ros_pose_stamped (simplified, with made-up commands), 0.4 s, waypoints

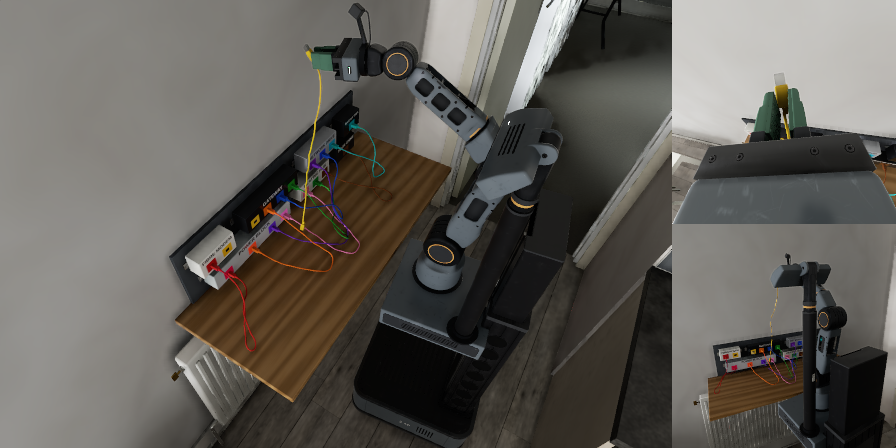R 450 10 1576, 98 13 -12, 13 -99 0, 14. Base. Camera 32 859 2099, 26 -59 -76, -91 -40 0
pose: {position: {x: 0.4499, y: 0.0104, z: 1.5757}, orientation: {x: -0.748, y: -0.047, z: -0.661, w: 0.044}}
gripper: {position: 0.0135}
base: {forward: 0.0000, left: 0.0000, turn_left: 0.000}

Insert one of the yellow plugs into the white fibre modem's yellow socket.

pose: {position: {x: 0.4223, y: 0.1745, z: 1.5440}, orientation: {x: -0.742, y: -0.100, z: -0.656, w: 0.095}}
gripper: {position: 0.0000}
base: {forward: 0.0002, left: 0.0000, turn_left: 0.000}
